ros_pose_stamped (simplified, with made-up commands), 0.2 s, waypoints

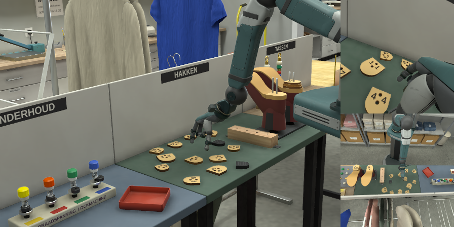R 513 311 865, -5 31 -95, 99 15 0, 51, tips 15 2 124, 15 92 125, 6 43 74. Base. Camera -924 1005 1440, 89 -36 -28, -39 -92 -4
pose: {position: {x: 0.5132, y: 0.3108, z: 0.8647}, orientation: {x: -0.643, y: -0.750, z: -0.102, w: 0.120}}
gripper: {position: 0.0510}
thumb: {thumb_x: 0.0150, thumb_y: 0.0018, thumb_z: 0.1245}
index: {index_x: 0.0149, index_y: 0.0922, index_z: 0.1252}
middle: {middle_x: 0.0064, middle_y: 0.0434, middle_z: 0.0740}
base: {forward: 0.0000, left: 0.0000, turn_left: 0.000}

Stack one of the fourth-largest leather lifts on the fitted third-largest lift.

pose: {position: {x: 0.5060, y: 0.3303, z: 0.8396}, orientation: {x: -0.630, y: -0.760, z: -0.101, w: 0.123}}
gripper: {position: 0.0515}
thumb: {thumb_x: 0.0150, thumb_y: 0.0017, thumb_z: 0.1247}
index: {index_x: 0.0149, index_y: 0.0927, index_z: 0.1252}
middle: {middle_x: 0.0064, middle_y: 0.0434, middle_z: 0.0741}
